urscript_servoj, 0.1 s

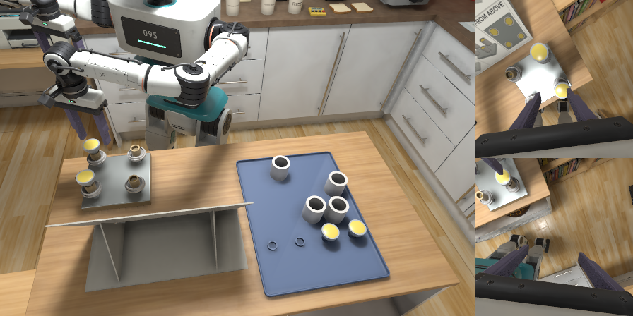R joints 112 69 -73 137 -56 108 -106, 259 -260 232, 0 0 -100, 0 -100 0, 128. L joints 97 4 -82 78 95 -99 83, 455 -36 164, 0 0 -100, 13 -99 0, 66. Torso joints 368. Base. Camera 928 560 837, -63 -20 -75, -35 93 5
servoj([1.9504, 1.2126, -1.2783, 2.3830, -0.9832, 1.8936, -1.8519]) # right
rq_move(0) # right
servoj([1.6879, 0.0752, -1.4332, 1.3688, 1.6528, -1.7347, 1.4425]) # left
rq_move(123) # left
set_torso([0.368])
set_base([0.000, 0.000, 0.0000])

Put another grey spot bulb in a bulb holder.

servoj([1.9533, 1.2111, -1.2767, 2.3804, -0.9796, 1.8966, -1.8512]) # right
servoj([1.6916, 0.2379, -1.4376, 1.5332, 1.6664, -1.7344, 1.4353]) # left
set_torso([0.367])
set_base([0.000, 0.000, 0.0001])
